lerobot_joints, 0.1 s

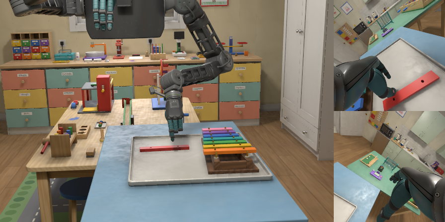R joints 90 20 -71 86 56 -91 60, 625 -28 497, 0 0 -100, 100 0 0, 96, tips 15 -12 123, 21 106 124, 4 106 125, -13 107 122. L joints -15 33 -33 122 -11 -65 51, 364 167 70, 1 0 -100, -100 -2 -1, 18, tips 15 -24 125, 15 -69 125, 6 -44 74, -10 -40 66. Torso joints 455. Camera 1924 67 555, -97 5 -24, 6 100 -2
{"right_j1.pos": 90.3, "right_j2.pos": 20.2, "right_j3.pos": -71.3, "right_j4.pos": 85.9, "right_j5.pos": 55.7, "right_j6.pos": -91.2, "right_j7.pos": 59.5, "right_grip.pos": 100, "right_thumb_x.pos": 14.9, "right_thumb_y.pos": -12.0, "right_thumb_z.pos": 123.1, "right_index_x.pos": 21.1, "right_index_y.pos": 105.6, "right_index_z.pos": 124.2, "right_middle_x.pos": 3.9, "right_middle_y.pos": 106.3, "right_middle_z.pos": 125.3, "right_ring_x.pos": -12.6, "right_ring_y.pos": 106.7, "right_ring_z.pos": 121.6, "left_j1.pos": -14.7, "left_j2.pos": 33.3, "left_j3.pos": -33.4, "left_j4.pos": 122.4, "left_j5.pos": -10.6, "left_j6.pos": -64.6, "left_j7.pos": 50.7, "left_grip.pos": 19, "left_thumb_x.pos": 14.7, "left_thumb_y.pos": -23.7, "left_thumb_z.pos": 124.5, "left_index_x.pos": 15.1, "left_index_y.pos": -69.4, "left_index_z.pos": 125.1, "left_middle_x.pos": 6.2, "left_middle_y.pos": -43.6, "left_middle_z.pos": 73.8, "left_ring_x.pos": -9.8, "left_ring_y.pos": -40.4, "left_ring_z.pos": 65.8, "t1.pos": 455.3}

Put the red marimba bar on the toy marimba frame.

{"right_j1.pos": 90.3, "right_j2.pos": 20.2, "right_j3.pos": -71.3, "right_j4.pos": 85.8, "right_j5.pos": 55.7, "right_j6.pos": -91.2, "right_j7.pos": 59.5, "right_grip.pos": 100, "right_thumb_x.pos": 14.9, "right_thumb_y.pos": -12.0, "right_thumb_z.pos": 123.1, "right_index_x.pos": 21.1, "right_index_y.pos": 105.6, "right_index_z.pos": 124.3, "right_middle_x.pos": 3.9, "right_middle_y.pos": 106.3, "right_middle_z.pos": 125.3, "right_ring_x.pos": -12.6, "right_ring_y.pos": 106.7, "right_ring_z.pos": 121.6, "left_j1.pos": -16.5, "left_j2.pos": 30.3, "left_j3.pos": -36.9, "left_j4.pos": 120.0, "left_j5.pos": -17.1, "left_j6.pos": -63.6, "left_j7.pos": 53.8, "left_grip.pos": 18, "left_thumb_x.pos": 14.6, "left_thumb_y.pos": -23.5, "left_thumb_z.pos": 124.4, "left_index_x.pos": 15.0, "left_index_y.pos": -68.9, "left_index_z.pos": 125.1, "left_middle_x.pos": 6.1, "left_middle_y.pos": -43.9, "left_middle_z.pos": 74.1, "left_ring_x.pos": -9.8, "left_ring_y.pos": -40.4, "left_ring_z.pos": 65.9, "t1.pos": 454.9}
